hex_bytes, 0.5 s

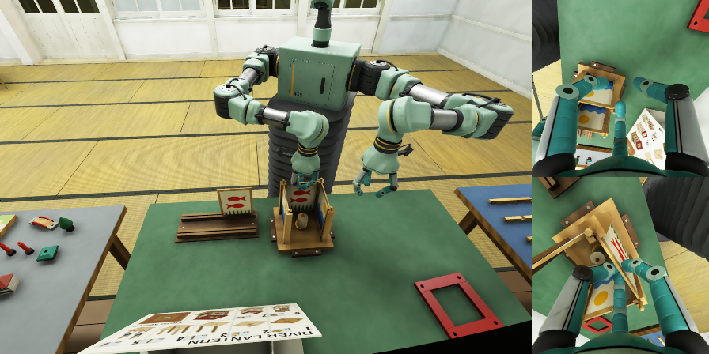R 123 594 610, -1 100 4, 81 -2 59, 0, tips 0 -8 145, 8 5 147, -6 2 145. L 302 514 511, 0 100 0, 78 0 -63, 42, tips 0 29 146, 25 -14 146, -25 -14 147. Base. Camera 763, 0 67 74, 100 0 0

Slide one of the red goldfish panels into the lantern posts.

85D7D664E800800800DC980073C8298D987683871C87D83C7356758138058017D1CB18007D88017E380D7FA81F80A7FA800800800
